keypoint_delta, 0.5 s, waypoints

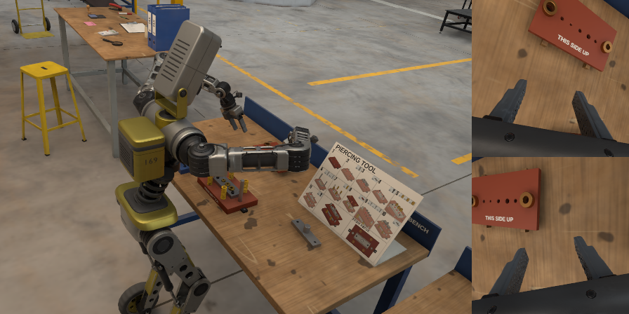R 331 895 1491, 3 88 48, 65 35 -68, 64. L 109 864 1701, 47 88 2, 57 -29 -77, 64. Base. Camera 1032, 5 51 86, 99 -10 0

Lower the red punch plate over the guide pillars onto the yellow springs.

R483565585571466534534484517 L582527610517475477535494480 B500500500
